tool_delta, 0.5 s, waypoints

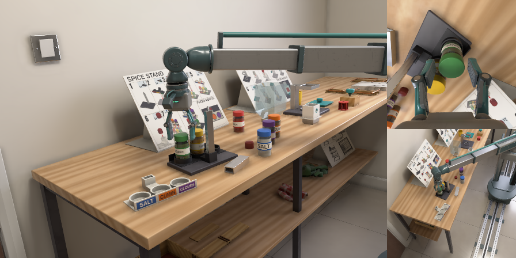R -59 292 976, 0 100 1, -97 0 22, 57. Base. Camera 391, -2 27 96, 100 7 0

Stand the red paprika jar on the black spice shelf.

R433493460501501500509 B501500500
